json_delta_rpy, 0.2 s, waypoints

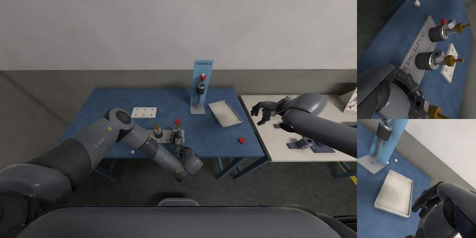R 501 -401 223, 0 1 -100, 100 0 0, 43, tips 16 17 123, 26 77 124, 6 76 124, -13 40 67. L 493 11 89, 100 -2 -1, -1 -63 77, 19, tips 16 -29 123, 25 -65 124, 6 -62 124, -13 -42 57. Base. Head 0 52. Camera 126 -1 697, 62 0 -79, 0 -100 0

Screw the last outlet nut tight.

{"right": {"position": {"x": -0.2, "y": 0.3, "z": 0.2}, "grip": 0.45, "thumb": {"thumb_x": 0.3, "thumb_y": -0.6, "thumb_z": 0.2}, "index": {"index_x": -0.1, "index_y": 0.0, "index_z": 0.0}, "ring": {"ring_x": -0.1, "ring_y": 0.0, "ring_z": -0.5}}, "left": {"position": {"x": -0.9, "y": -0.9, "z": 1.0}, "rotation": {"roll": 24.0, "pitch": -0.7, "yaw": 0.9}, "grip": 0.04, "thumb": {"thumb_x": 1.3, "thumb_y": -13.1, "thumb_z": -3.3}, "index": {"index_x": -0.9, "index_y": 8.3, "index_z": -2.3}, "middle": {"middle_x": 0.0, "middle_y": 4.3, "middle_z": -1.8}, "ring": {"ring_x": 0.2, "ring_y": 0.7, "ring_z": 0.5}}, "base": {"forward": 0.0, "left": 0.1, "turn_left": 0.0}}
